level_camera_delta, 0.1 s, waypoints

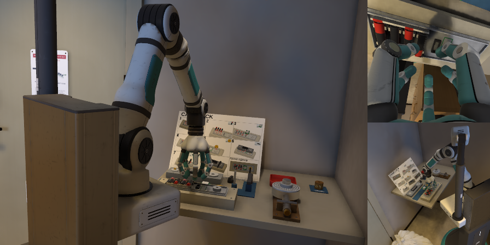R 61 428 1224, 2 99 -14, 59 -12 -80, 54, tips 0 -40 148, 31 -10 146, 19 27 147, -19 26 146, -31 -10 147. Base. Camera 528, 1 19 98, 100 -5 0

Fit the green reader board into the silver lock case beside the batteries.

R510498523502439508497t500506499i500500500m500500500r500500500l499500500 B501499500
